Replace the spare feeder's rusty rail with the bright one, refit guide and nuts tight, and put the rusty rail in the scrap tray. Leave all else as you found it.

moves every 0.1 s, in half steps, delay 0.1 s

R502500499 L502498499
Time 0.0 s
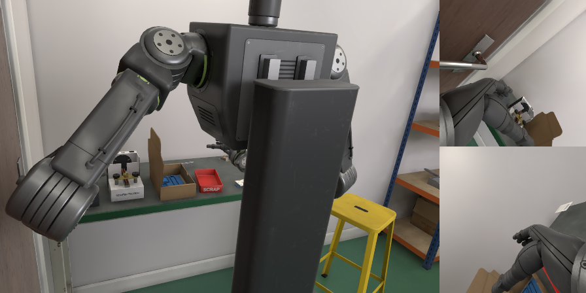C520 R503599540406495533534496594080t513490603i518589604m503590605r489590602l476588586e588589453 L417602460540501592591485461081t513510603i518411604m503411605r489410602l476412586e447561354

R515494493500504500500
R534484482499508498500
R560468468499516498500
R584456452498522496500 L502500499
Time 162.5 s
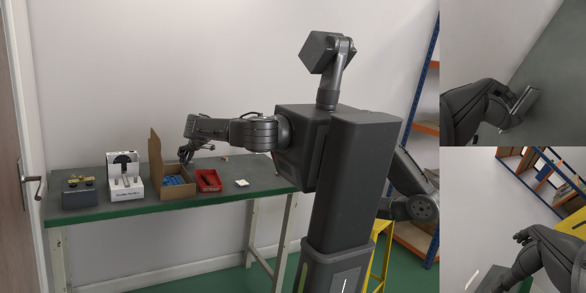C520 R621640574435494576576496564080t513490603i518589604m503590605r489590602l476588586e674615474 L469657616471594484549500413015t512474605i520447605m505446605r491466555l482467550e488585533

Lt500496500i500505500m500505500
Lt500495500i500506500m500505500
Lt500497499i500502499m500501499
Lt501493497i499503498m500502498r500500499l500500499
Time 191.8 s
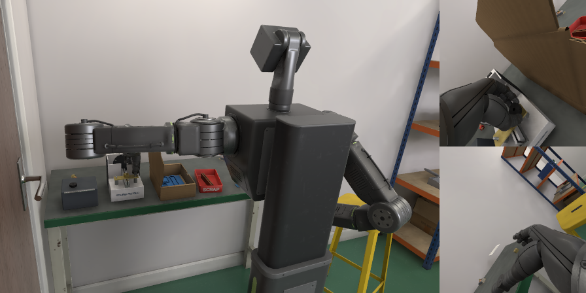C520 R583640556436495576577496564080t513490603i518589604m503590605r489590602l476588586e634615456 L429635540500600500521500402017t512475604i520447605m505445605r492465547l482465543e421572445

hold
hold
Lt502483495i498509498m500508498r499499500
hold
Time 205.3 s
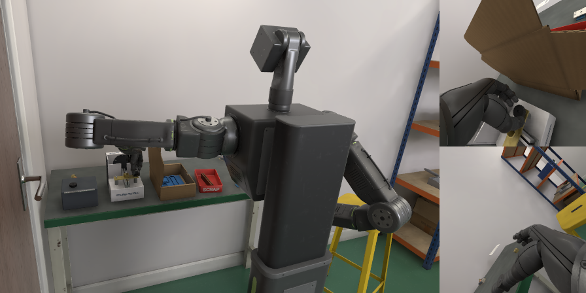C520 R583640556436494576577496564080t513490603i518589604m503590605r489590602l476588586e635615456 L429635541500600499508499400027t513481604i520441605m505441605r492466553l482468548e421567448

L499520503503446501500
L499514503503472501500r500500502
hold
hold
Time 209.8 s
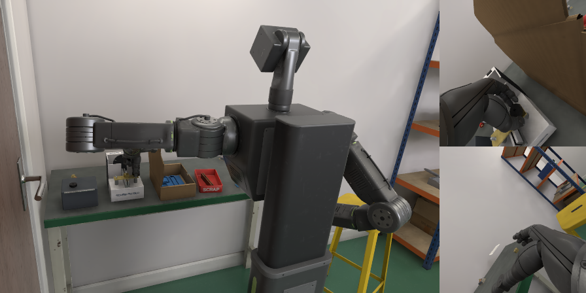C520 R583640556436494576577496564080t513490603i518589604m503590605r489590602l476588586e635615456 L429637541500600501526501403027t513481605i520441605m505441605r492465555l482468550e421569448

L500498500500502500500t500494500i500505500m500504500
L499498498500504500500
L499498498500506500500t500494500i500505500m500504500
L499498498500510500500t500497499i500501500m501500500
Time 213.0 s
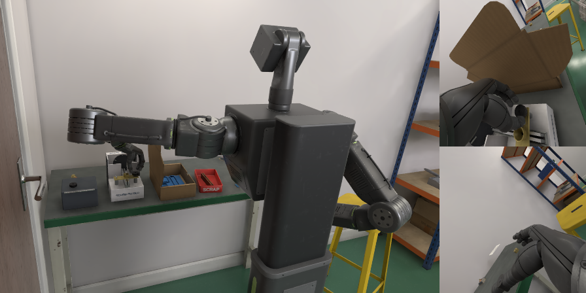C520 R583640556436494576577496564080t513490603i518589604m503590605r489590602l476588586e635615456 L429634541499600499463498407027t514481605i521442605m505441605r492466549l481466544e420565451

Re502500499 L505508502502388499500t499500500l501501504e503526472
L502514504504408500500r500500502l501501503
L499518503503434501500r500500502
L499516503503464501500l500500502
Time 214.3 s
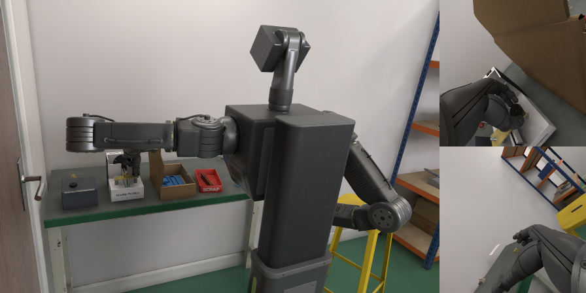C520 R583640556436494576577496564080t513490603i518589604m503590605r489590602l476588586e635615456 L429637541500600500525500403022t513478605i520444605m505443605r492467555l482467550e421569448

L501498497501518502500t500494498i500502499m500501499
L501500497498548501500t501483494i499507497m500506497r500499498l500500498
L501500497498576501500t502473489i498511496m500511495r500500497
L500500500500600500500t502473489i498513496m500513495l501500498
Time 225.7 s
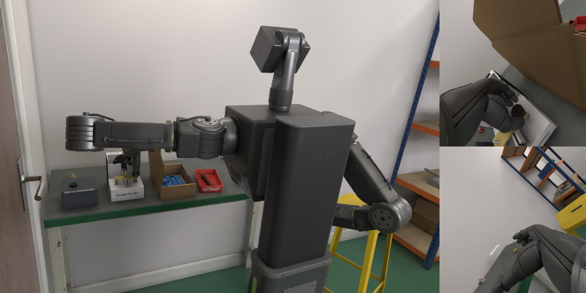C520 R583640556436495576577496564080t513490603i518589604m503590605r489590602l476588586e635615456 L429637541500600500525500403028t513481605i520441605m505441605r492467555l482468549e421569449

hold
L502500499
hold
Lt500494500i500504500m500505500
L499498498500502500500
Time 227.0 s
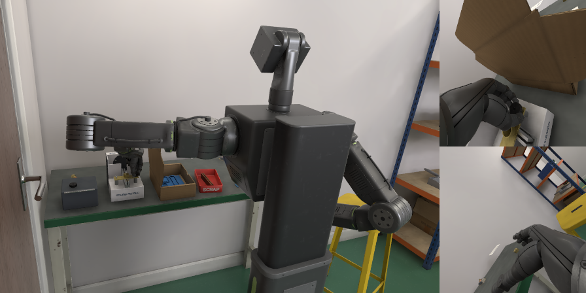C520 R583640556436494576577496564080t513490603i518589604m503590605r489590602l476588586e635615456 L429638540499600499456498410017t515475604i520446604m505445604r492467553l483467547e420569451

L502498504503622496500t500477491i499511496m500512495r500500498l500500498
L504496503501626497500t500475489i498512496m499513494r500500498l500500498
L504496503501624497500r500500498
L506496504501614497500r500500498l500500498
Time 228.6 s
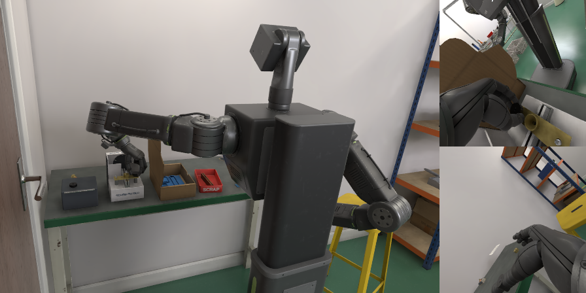C520 R583640556436495576577496564080t513490603i518589604m503590605r489590602l476588586e635615456 L429637541500600500400500498020t516478605i520445605m504446605r492466548l482465543e423567478

L504478498500372500500t500501500i500498500m500497500
L503476496500360500500t500501499i499497500
L503482496502362499500i500498500
L504490498502370499500t499502500m500498500r500500503l501501503
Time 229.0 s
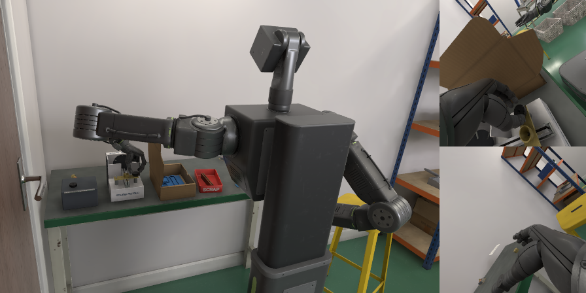C520 R583640556436494576577496564080t513490603i518589604m503590605r489590602l476588586e635615456 L429634541499600499430498428024t516479604i519442605m504443605r492466548l482466543e420565458

L504498500502378499500t498502500m501498500
Re501500502 L504502500502384499500i500499500r500501503l501501505e505514449
Re502500504 L505506502502390499500t498501500r500499503e503526468
L503512501504406500500m500499500r500499503l500500503
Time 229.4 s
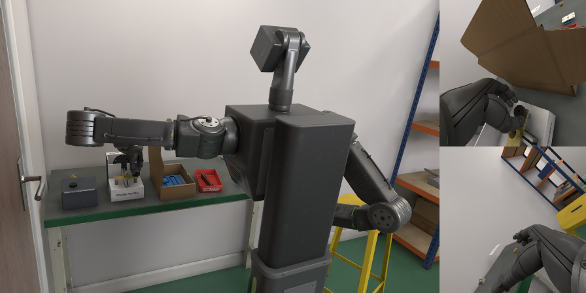C520 R583640556436494576577496564080t513490603i518589604m503590605r489590602l476588586e635615456 L429635541500600498493498400027t514481604i519441605m505441605r492467552l482467547e421567448

L499518503505430502500r500499503
L499516503503458501500r500500502l500500502
L501510502
hold
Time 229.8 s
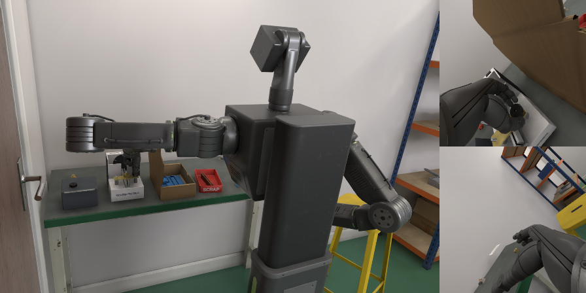C520 R583640556436494576577496564080t513490603i518589604m503590605r489590602l476588586e635615456 L429637541500600500525500403028t513481604i519441605m505441605r492466555l482467550e421569449

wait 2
L500500500501502502500t499496500i500503500m500504500
L500500500501504502500
L499498498500508500500m500504500
L499498498500518500500t500501500i500503500m500504500
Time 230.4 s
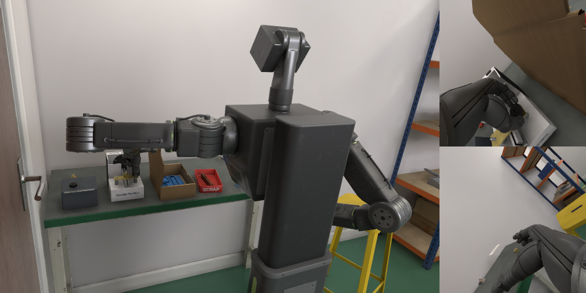C520 R583640556436494576577496564080t513490603i518589604m503590605r489590602l476588586e635615456 L429638541500600500523500403022t513479604i519444605m505444605r492466555l482467550e421569449

L502500499500546500500i500503500
L502500499500578500500t500495499i500501500m500502499
L502500499500600500500t502483495i499506498m500506497r500500498l500500498
L500498500500610500500t503473490i499510496m500511494
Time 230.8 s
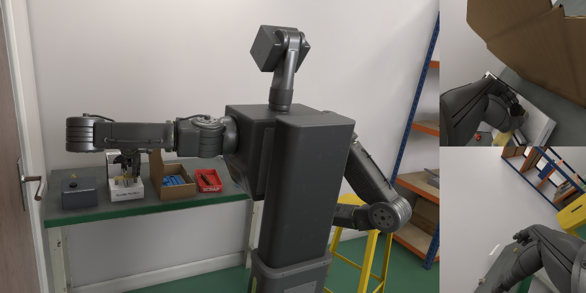C520 R583640556436494576577496564080t513490603i518589604m503590605r489590602l476588586e635615456 L429638541500600499486499401019t513477604i519445605m505446605r492466555l482467550e421569449

L504496503502616499500t502473490i499512496m500512495r500500497
L504496505502620499500i499513496m500513495l501500498
L504496505501624497500i498513496r500500498
L506496504501626497500r500500498l501500498e504510598
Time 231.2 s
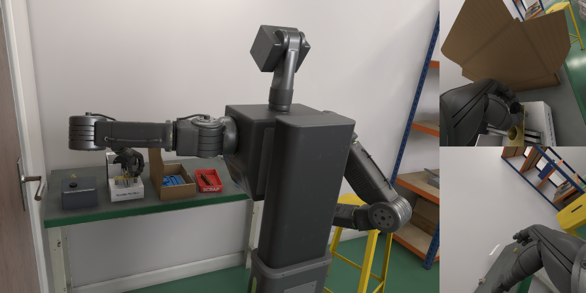C520 R583640556436494576577496564080t513490603i518589604m503590605r489590602l476588586e635615456 L428638541499600499433499426016t515475604i520446605m506446604r492466552l482467547e420571458

L506496504501620497500t500476490i498511496r500500498l500500498
L506496504502606499500t499477491m499511495r500500498
L508498503500592500500t498479492i499509497m499509496r500500498l500500498e515486590
L505496502498572501500t498481493i498508497m499508496r500500498e516462581
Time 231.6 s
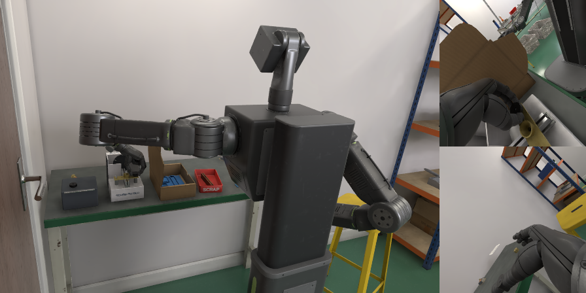C520 R583640556436495576577496564080t513490603i518589604m503590605r489590602l476588586e635615456 L429638541501600501401501484016t515476604i520447605m506447605r492466550l482467545e422572474

L505496502498546501500t497482494i498507498m499507497r500499498l500499498
Lm500507497
Lt497480493
Li499509497r499499499l500499499
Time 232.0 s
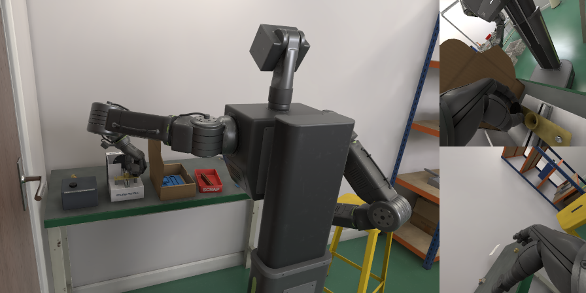C520 R583640556436494576577496564080t513490603i518589604m503590605r489590602l476588586e635615457 L429638541501600501401501510017t515476604i519446605m505447604r492466548l482466543e423568481

hold
L505496502499494503500t499489497i500505499m500505499
L505494502499484503500t501499500i499500500m500501500r501500501l500501500
Re500502500 L504490500498458501500t501501500i499499500m500499500r501501501e490488465
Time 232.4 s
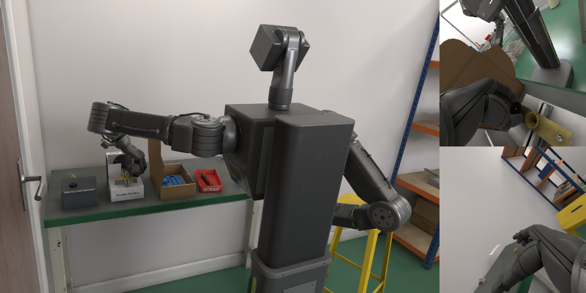C520 R583640556436495576577496564080t513490603i518589604m503590605r489590602l476588586e635615457 L429638541500600501400500507018t513477604i520445605m506447605r492465547l482465543e423567480

L504484498500418500500t501502500i499498500m500498500
L503480496500382500500t501501500i500498500m500497500
L502476495500362500500t501501500i500497500m500497500
L502480495500360500500t501501500i500499500m500497500
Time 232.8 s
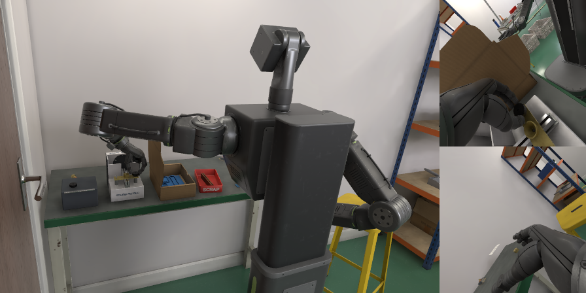C520 R583640556436494576577496564080t513490603i518589604m503590605r489590602l476588586e635615457 L429635541499600499419499442024t514480605i519442605m506444605r492466548l482466543e420565465

L503486496502368499500t499501500i500499500m500497500r499500503l500500501
L504494498502376499500i500499500l500501504e503504421
L506500499502382499500m500498500r500501503e503512439
Re502500499 L507504501502386499500r500500504e504524461
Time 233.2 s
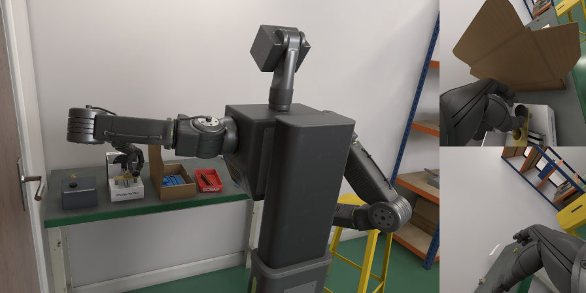C520 R583640556436494576577496564080t513490603i518589604m503590605r489590602l476588586e635615457 L429634541499600498471498404027t514480605i519441605m506441605r492466551l482467546e421565450

Re496500495 L505508502504398500500l501500504
L501516502503420501500t499500500r500499503
L499518503503448501500r500500502
L499514503503472501500l500500501
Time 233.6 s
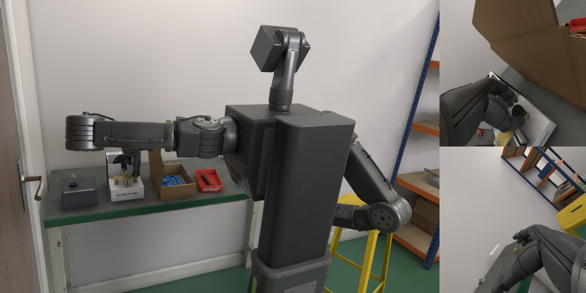C520 R583640556436495576577496564080t513490603i518589604m503590605r489590602l476588586e635615456 L429637541500600500523500403027t513481605i519441605m506441605r492466555l482467550e421568449

hold
hold
hold
hold
L501500497500502500500t500495500i501504500m500505500
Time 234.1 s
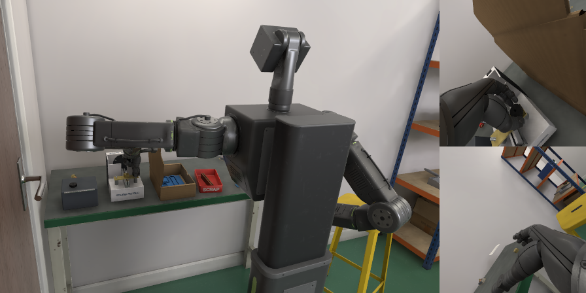C520 R583640556436494576577496564080t513490603i518589604m503590605r489590602l476588586e635615456 L429638541500600501526501403027t513480605i519441605m506441605r492466555l482467550e421569449

L501500497500506500500
L499498498500510500500t500495500i500504500
L500498500498518501500t500497499i500501500m499500500
L502500499497546499500t501487496i499505499m499505498r500500499l500500499
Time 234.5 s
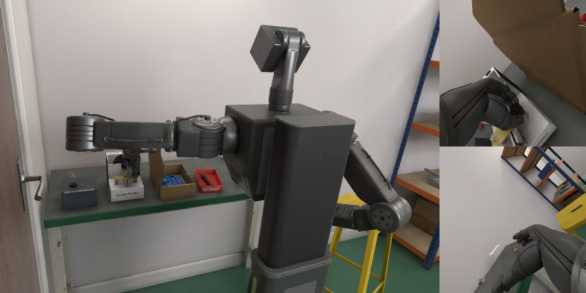C520 R583640556436494576577496564080t513490603i518589604m503590605r489590602l476588586e635615456 L429638541500600500519500402020t513477605i520445605m505444605r492466555l482467550e421569448

L502500499497576499500t502477491i498510496m499510495r500500497l501500498
L500498500500600500500t502472488i498512495m500513494
L499498503502610499500t501475489l501500498
L502496504504616498500t500475490i499513496m500513495r500500498l500500498
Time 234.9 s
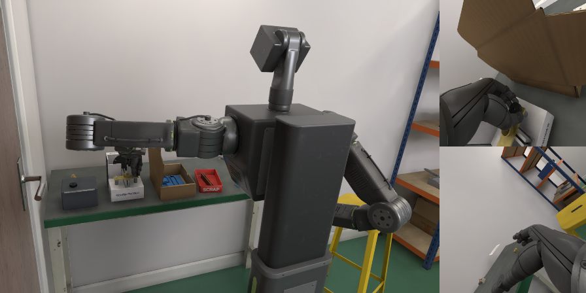C520 R583640556436494576577496564080t513490603i518589604m503590605r489590602l476588586e635615456 L429638540499600498471498404016t515474604i519446604m505445604r492466552l483467548e420568450

L502496504504622498500r500500498l500500498
L504496505504624498500t499475489r500500498l500500498
L504496505502626499500
L506496504501618497500t498478491i498510496m499511495r500500498l500499498
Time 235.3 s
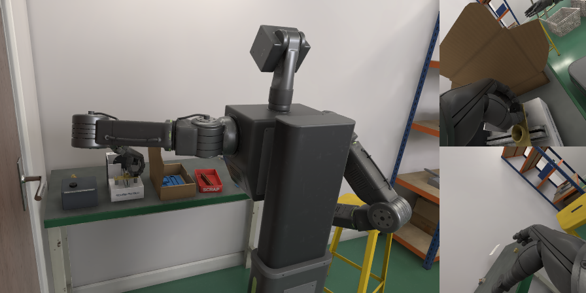C520 R583640556436495576577496564080t513490603i518589604m503590605r489590602l476588586e635615456 L429638541499600500411500455015t515474604i521447605m505446605r492467550l482467545e420571462

L506496504499606498500t498480492i498509497m499510496r500500498e513508593
L509498505499592498500t498481493i498508497m500509496e515486594
Re500500500 L506498504500574500500t497482494i498507498m500508497r500499499l500499499e517462585
L506496504500546500500
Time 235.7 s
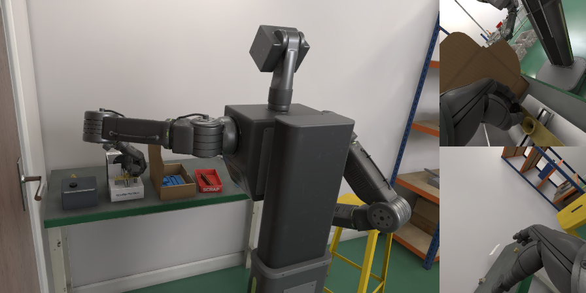C520 R583640556436495576577496564080t513490603i518589604m503590605r489590602l476588586e635615456 L429638541501600501400501506016t515476604i520447605m505447604r492466548l482466544e423570477

Li499506498l500499499
Lm500507498r499499499
hold
hold
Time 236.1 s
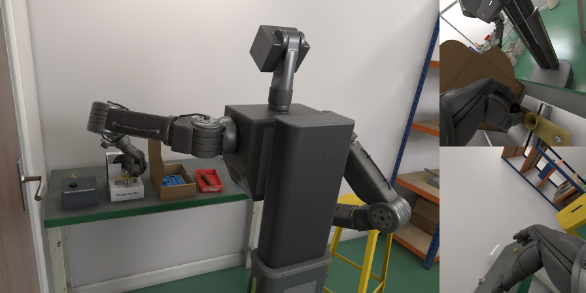C520 R583640556436494576577496564080t513490603i518589604m503590605r489590602l476588586e635615456 L429638541501600500401501511016t515475604i520447605m505446605r491465547l482465543e423567481

L506494504500488500500t497490497i499504499m500504498
L505492502500470500500t500499500i500501500m500501500r501500500
L505486502500432500500t500501500i500499500m500499500e487486440
L504482500498396501500t500501500i500498500m500498500e482488405
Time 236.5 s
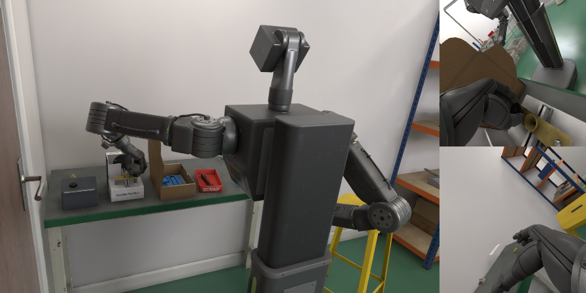C520 R583640556436495576577496564080t513490603i518589604m503590605r489590602l476588586e635615456 L429637541500600500401500487020t515478605i520445605m505446605r492465548l482465543e422567477

L502478499498368501500t500501500i500498500e484492380
L501478497500360500500t500501500i500498500m500497500e490498374
L503482496502364499500t500502500m500497500
L504490498503372501500i500498500r499500503l500501503
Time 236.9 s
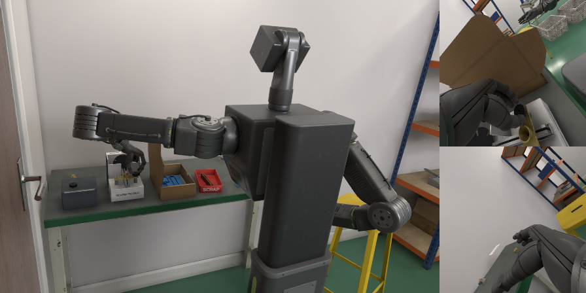C520 R583640556436494576577496564080t513490603i518589604m503590605r489590602l476588586e635615456 L429634541499600499441498419025t515480605i520443605m505442605r492465548l482465543e420565457

L506498499503380501500t498502500i500498500m500498500r499501503e503504430
Re500500500 L507504501502386499500l501502503e505516454
Re500500500 L505506502504392498500i500498500r500501505l500501504e503526472
L501514502504410500500
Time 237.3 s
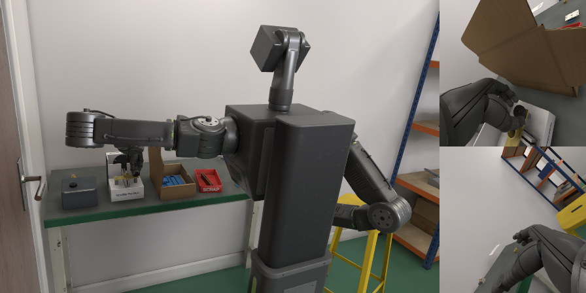C520 R583640556436494576577496564080t513490603i518589604m503590605r489590602l476588586e635615456 L429635541500600498496498400027t513481605i520441605m505441605r492466551l482467547e421567448

L499518503504434500500l500500503
L501516502503464501500r500500502
hold
hold
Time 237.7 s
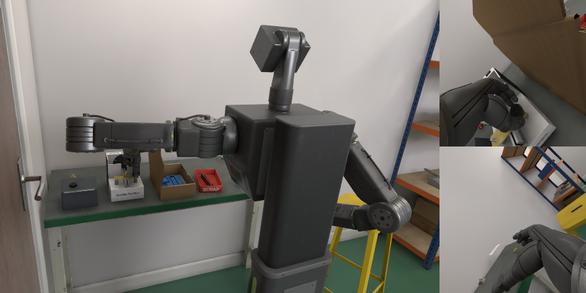C520 R583640556436495576577496564080t513490603i518589604m503590605r489590602l476588586e635615456 L429638541500600500525500403028t513481605i520441605m505441605r492466555l482467550e421569449

L500500500500498500500
hold
hold
L500498500500502500500t499496499i500502500m500503500
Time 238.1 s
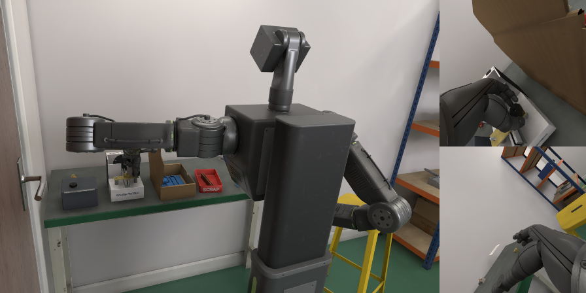C520 R583640556436494576577496564080t513490603i518589604m503590605r489590602l476588586e635615456 L429638541500600500526500403028t513481605i520441605m505441605r492466555l482467550e421569449

L499498498500504500500t499494499i500504500m500505500
L499498498500510500500
L499498498500518500500t500501500i500504500m500504500
L502500499498548501500t500497499i499501500m500502499
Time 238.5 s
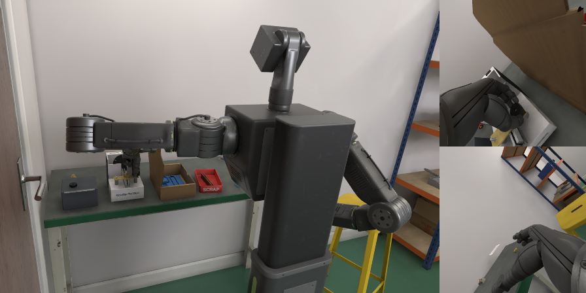C520 R583640556436494576577496564080t513490603i518589604m503590605r489590602l476588586e635615456 L429638541500600500519500402021t513479604i520445605m505445606r492466555l482467550e421569448

L502500499498576501500t501488497i499504499m500506498r500499498l500500499
L502500499500600500500t501486496i499505498m500506497r500500497l501500498
L501498502502610499500t501485496i499506498m500508497
L502498504502616499500t500483494i499508497m499510496r500500498l501499498
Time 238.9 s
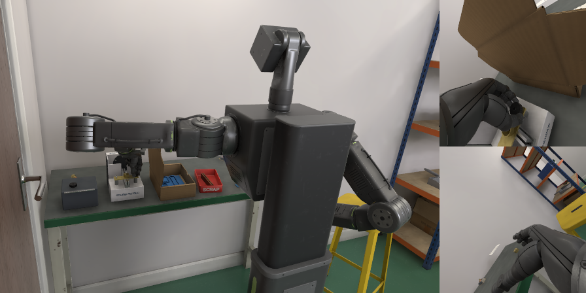C520 R583640556436494576577496564080t513490603i518589604m503590605r489590602l476588586e635615456 L428638541500600499463499407017t515475604i520445605m505446605r492466553l483467548e421569450

L504496505502620499500t500481493i499510497m499511495r500500498l501500498
L504496505504624498500t499478492i499511497m499512495r500500498l500500498
L506496504502626499500t499475489i498512496m500513494r500500498l500500498e503510600
L506496504501620497500t499475490m500512495r500500498l500500498
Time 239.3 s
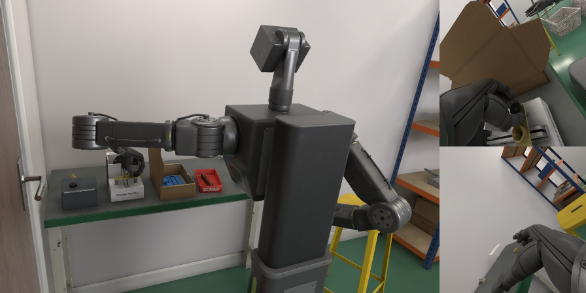C520 R583640556436495576577496564080t513490603i518589604m503590605r489590602l476588586e635615456 L429638541500600500411500455016t515475604i520446604m505447604r492466550l482467545e420571462

L506496504500606500500i498511496r500500498
Re498500501 L506498504500592500500r500499498l500499498e516486592
Re500498500 L506498504500572500500t498476490i499510497m500511495e518462582
L504496503498546501500t497477491i499509497m500510496
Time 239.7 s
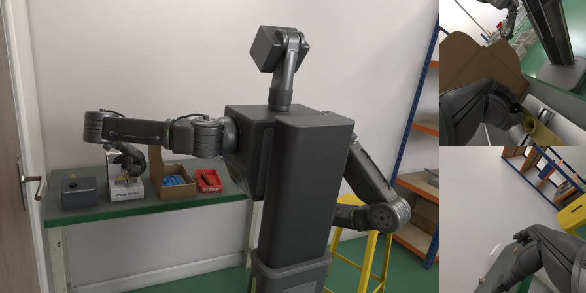C520 R583640556436495576577496564080t513490603i518589604m503590605r489590602l476588586e634615456 L429638541501600501400501505016t516476604i520446604m505447604r492466548l482466543e423570478

Lt496478491i499508497m500509496r499499499l500499499
Lt496480492m500508496
Lt495481493i498507498
Lt495482493m499508496r500499499
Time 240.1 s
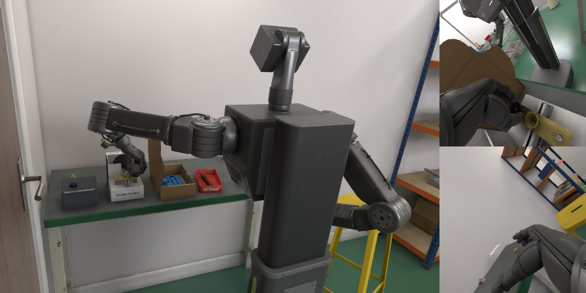C520 R583640556436494576577496564080t513490603i518589604m503590605r489590602l476588586e634615456 L429638541501600500401501511017t515475604i520446605m506446605r491465547l482465543e424567481

L505496502498494501500t497490497i499504499m499505498
L505494502500484500500t500499500i500501500m500501500r500500501
L505490502501458502500t501501500i501500500m501500500r500501501
L504484500499418503500t501501500i500499500m500499500
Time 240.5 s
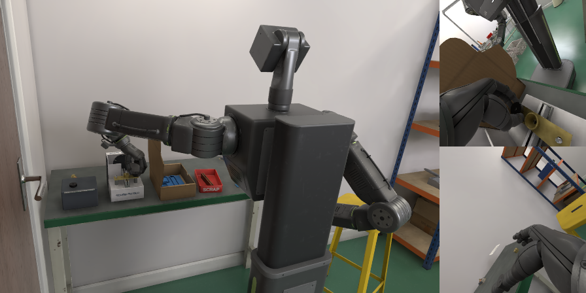C520 R583640556436495576577496564080t513490603i518589604m503590605r489590602l476588586e634615456 L429637542500600501400500496020t516478604i521445605m506446605r492465548l482465543e423567479

L503480496498382501500t500501500i500498500m500498500
L502478495500362500500t500501499i500497499m500496500
L502480495502360499500i500498500
L503486496502368499500t499502500m500497500r500500501l500500501
